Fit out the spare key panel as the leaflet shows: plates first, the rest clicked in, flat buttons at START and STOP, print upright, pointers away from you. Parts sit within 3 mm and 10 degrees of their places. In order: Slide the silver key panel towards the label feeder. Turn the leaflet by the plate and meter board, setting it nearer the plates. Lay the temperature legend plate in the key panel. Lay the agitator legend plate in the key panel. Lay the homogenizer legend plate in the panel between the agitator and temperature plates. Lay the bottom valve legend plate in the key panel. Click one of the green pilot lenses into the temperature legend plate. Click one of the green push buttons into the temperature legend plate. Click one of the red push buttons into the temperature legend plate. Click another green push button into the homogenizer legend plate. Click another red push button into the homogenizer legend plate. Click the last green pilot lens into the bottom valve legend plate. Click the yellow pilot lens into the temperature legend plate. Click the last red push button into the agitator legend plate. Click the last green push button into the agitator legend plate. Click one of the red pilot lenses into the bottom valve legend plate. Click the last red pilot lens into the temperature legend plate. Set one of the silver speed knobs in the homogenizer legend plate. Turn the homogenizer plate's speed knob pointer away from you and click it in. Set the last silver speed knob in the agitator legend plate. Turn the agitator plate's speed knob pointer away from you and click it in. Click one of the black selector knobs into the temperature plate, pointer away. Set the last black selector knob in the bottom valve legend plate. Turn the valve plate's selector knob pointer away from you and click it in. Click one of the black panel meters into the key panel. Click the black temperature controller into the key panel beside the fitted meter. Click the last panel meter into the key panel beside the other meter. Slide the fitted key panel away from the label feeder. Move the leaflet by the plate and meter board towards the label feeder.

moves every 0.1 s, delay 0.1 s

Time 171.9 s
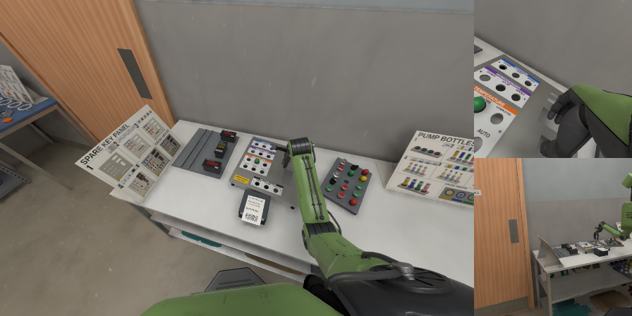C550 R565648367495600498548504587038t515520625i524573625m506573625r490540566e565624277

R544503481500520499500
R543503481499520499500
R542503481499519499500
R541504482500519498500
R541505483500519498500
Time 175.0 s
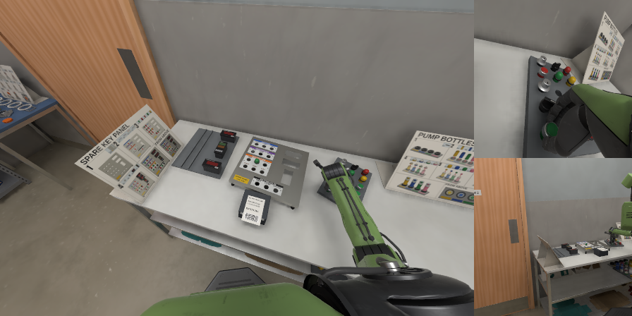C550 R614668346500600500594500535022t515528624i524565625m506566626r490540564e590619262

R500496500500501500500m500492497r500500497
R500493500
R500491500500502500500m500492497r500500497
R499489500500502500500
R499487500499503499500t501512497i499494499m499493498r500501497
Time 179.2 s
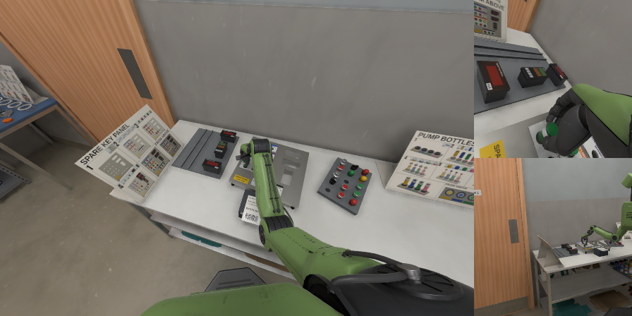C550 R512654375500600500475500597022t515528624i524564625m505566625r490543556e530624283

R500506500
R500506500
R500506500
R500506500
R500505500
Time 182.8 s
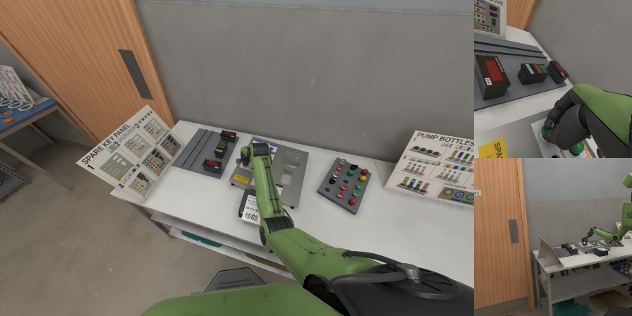C549 R512658377500600502476498597000t514539624i524555625m506549624r490540564e531624284

hold
hold
R500508500
R500497500
R500487501
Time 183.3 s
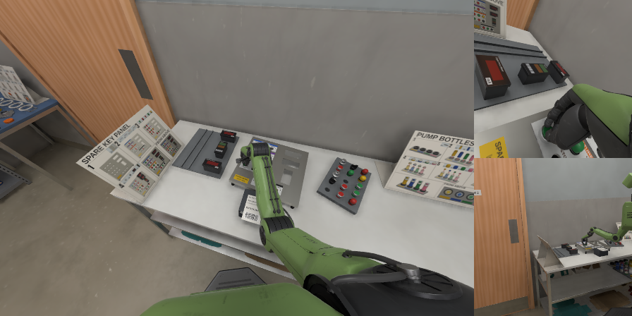C550 R512658376500600500476500597000t515539624i524556625m507550624r490541561e531624283

R501478500t501505499i499496499r500501499
R510473498500504501500t500498500i500504501m500504501r500500501
R522473497500510502500t500487501i501513501m501515501r500500503
R534480497499515502500t500480501i500519501m501521501r500499505
R540488494498517502500t500482501i500516500m499518500
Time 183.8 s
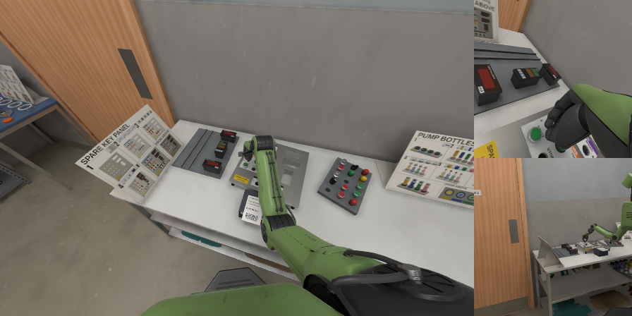C550 R517647375499600500482500598003t515539623i524557625m507555625r490541562e534623284

R543494492498518502500m499510500
R543497490498519502500r500500501
R542500488497519502500
R542502488497519501500
R542504488497519501500
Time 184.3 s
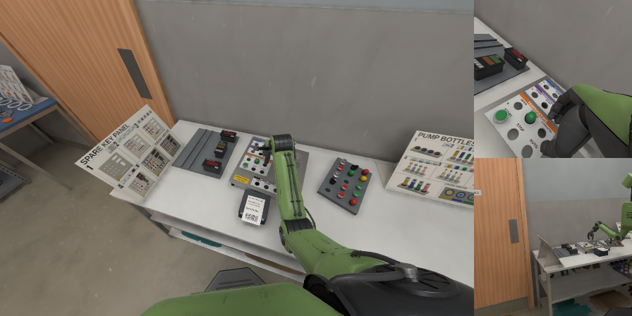C550 R538644371494600497515503599038t515521624i524573625m506573625r490540566e547625281

R541505487498519501500
R541506486498519500500
R541506485498519500500
R540505486498519500500
R539505486498519499500
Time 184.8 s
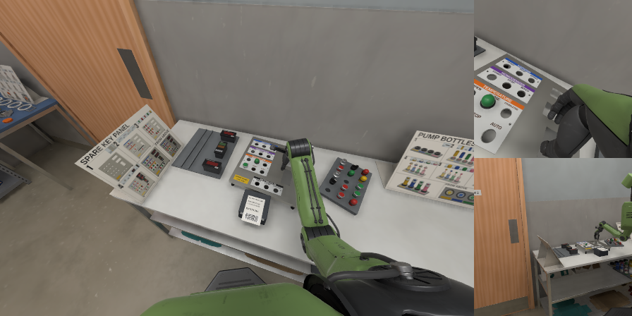C550 R561647363491600496552508585038t515521624i524573625m506573625r490540566e565625275

R538504487498518499500
R537504487498519499500
R537504487499519499500
R536503487499519499500
R535503488500519498500
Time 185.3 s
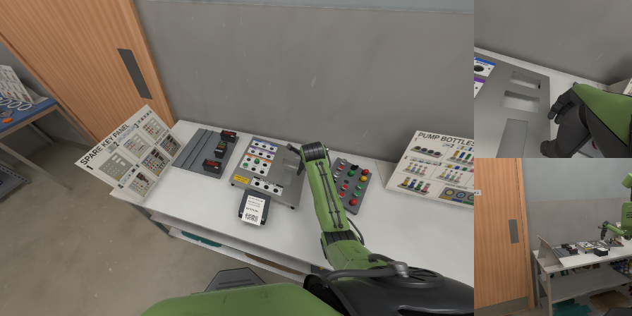C550 R581649356491600497578509562038t515521624i524573625m506573625r490540566e577622271

R534503488500519498500
R533503488499519498500
R533502487499519498500
R533502487500519497500
R532502487500518497500
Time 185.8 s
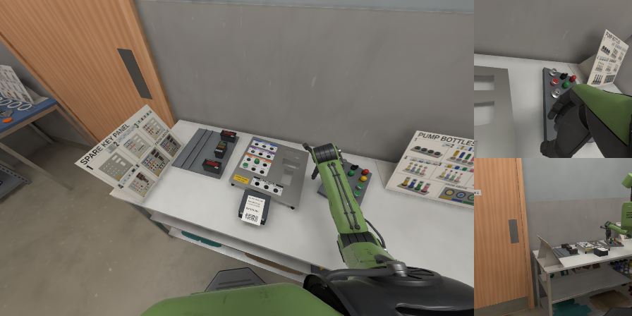C550 R598651350493600499595507532038t515521624i524573625m506573625r490540566e586618269

R531503486500518497500
R530504485499519497500
R530505485499519497500
R529506485499518497500
R526509484499516497500
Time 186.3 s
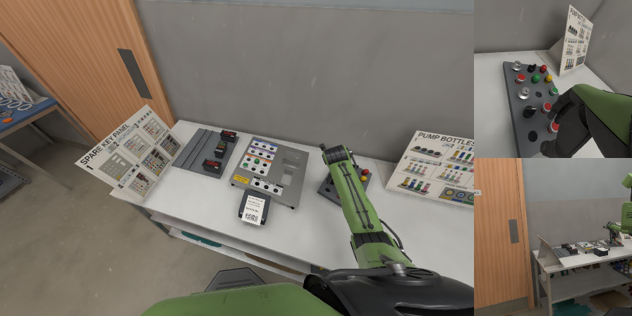C550 R613653343497600500600503501038t515521624i524573625m506573625r490540566e591615269

R523511485500513497500
R517513488500509498500
R511514492500505499500
R505510496
R502504498500501500500
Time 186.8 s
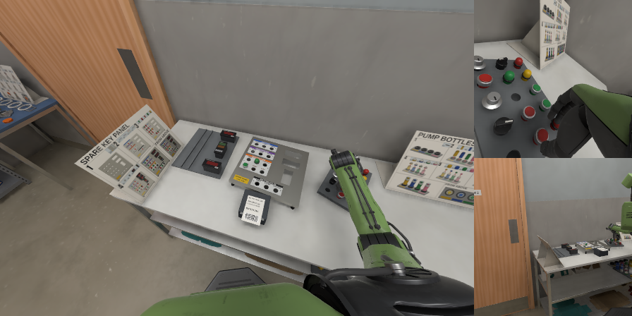C550 R624659337501600500598499480038t515521624i524573625m506573625r490540566e593614267

hold
hold
hold
hold
R500507501500496500500
R500515501500493501500
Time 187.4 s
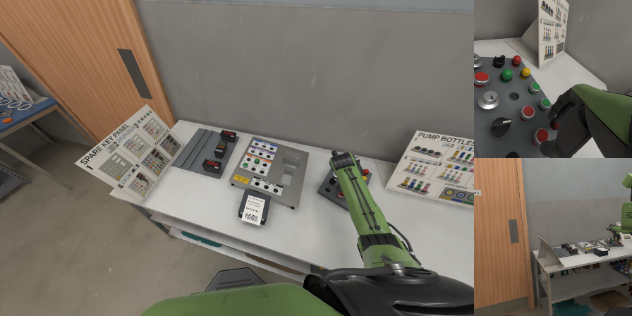C550 R624660336501600499598499479038t515521624i524573625m506573625r490540566e593614267

R500518500500493501500
R500515500500494501500t500505500i500497500m500496500
R499510501501496500500t500506500i500496500m500495500
R499506500501497500500t500506500i500496500m500495500
Rt500505500i500496500m500495500
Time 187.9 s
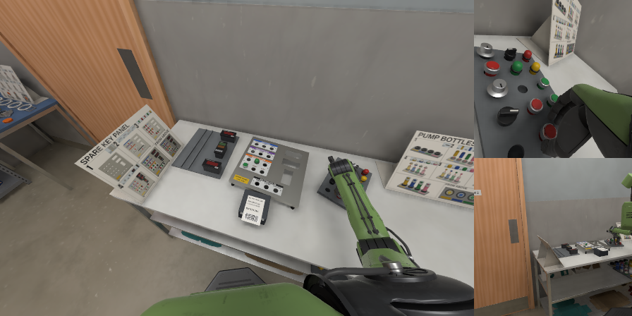C550 R624668337500600500600500490030t515525625i524570625m506570625r490540566e592616264

Rt500504500i500496500m500495500
Rt500504500i500496500m500495500
Rt499499500i500496501m500501500
Rt500503499i500499500m500498499
Rt500509497i500498499m500496498r500500499
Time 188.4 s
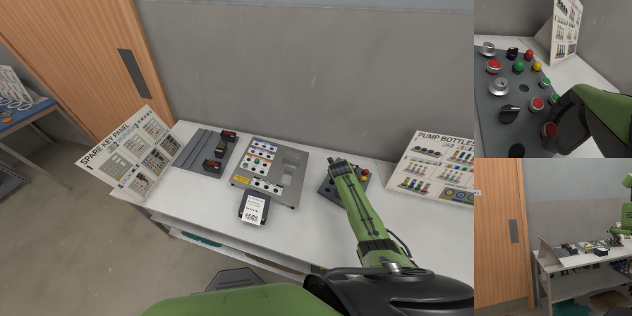C550 R624668337500600500600500491025t515526625i524566626m506567626r490540566e592616264

Rt501513497i499497498m500494498r500500497
R500498500t501511497
R500496500499501500500i499496499r500500497
R500493500r500500497
R500492500500502499500
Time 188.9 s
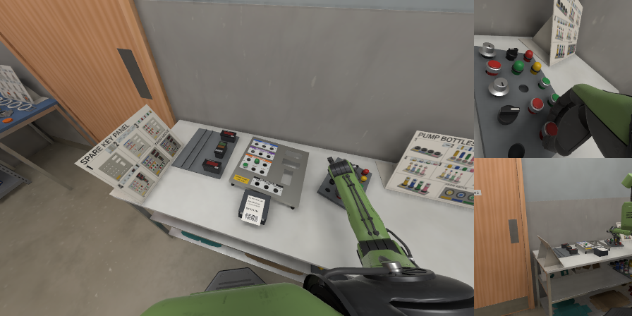C550 R624667337500600500600500491022t516529624i523566625m507566625r490540563e592616264

R500489500500502499500r500500497
R499487500500502499500
R499482500499503499500t500509498r500501497
R498478501499503499500
R492474507500498500500
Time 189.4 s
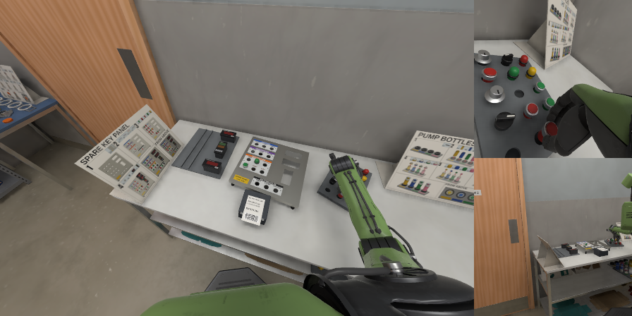C550 R624661337502600499599498487022t516529624i523566625m507566625r490540559e593614266

R484473512500492500500r500501498
R477476515501486501500
R472481516501483502500
R469485515500481502500
R469488514500481502500r500501500
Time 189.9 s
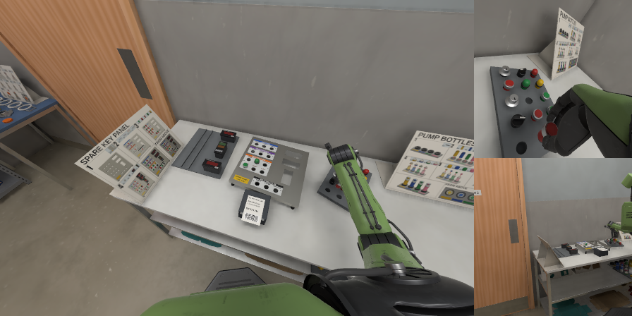C550 R615649343501600500600499504023t515529624i523566625m507566625r490542556e593614268

R468491513500481502500
R467493513500481502500
R466494512500481502500
R466495511499482502500
R465495510499482502500
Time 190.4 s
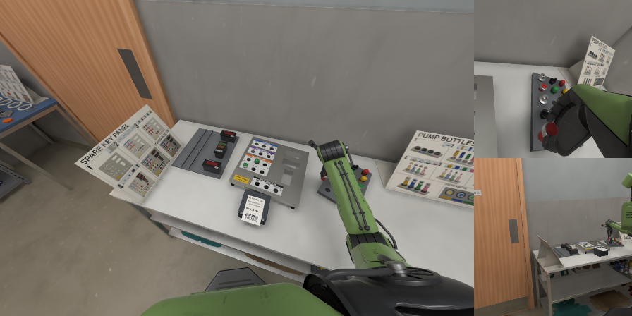C550 R597643350497600499591503541023t515529624i523566625m507566625r490543556e585618270

R465496511500481502500
R464497511501481501500
R464497510501481501500
R463497511500481501500
R463497512500481501500
